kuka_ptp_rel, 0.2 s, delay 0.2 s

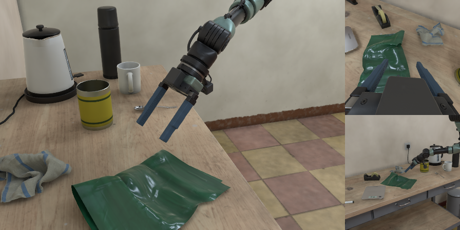R joints 59 43 -122 107 10 -43 37, 445 224 115, 53 47 -71, 67 -74 1, 80. Torso joints 842. Camera 348 890 490, 7 -89 -46, -100 -8 -1

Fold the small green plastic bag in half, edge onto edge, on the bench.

PTP_REL {A1 0.01, A2 1.44, A3 -1.53, A4 -0.20, A5 1.07, A6 2.35, A7 -0.97}
